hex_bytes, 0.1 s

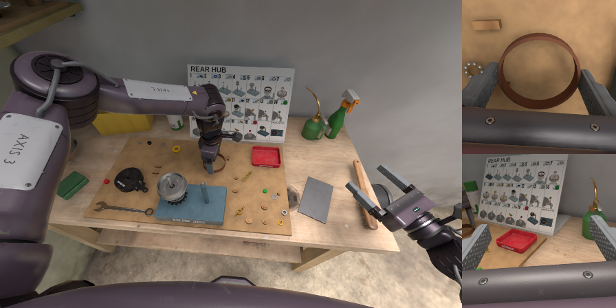R 357 415 256, -44 0 90, 90 0 44, 110. L -66 569 427, 0 100 1, -20 1 -98, 87. Base. Camera 629, 0 78 63, 100 0 0

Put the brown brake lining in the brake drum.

8008008008008008000007C588A7077F78018003BA800800800
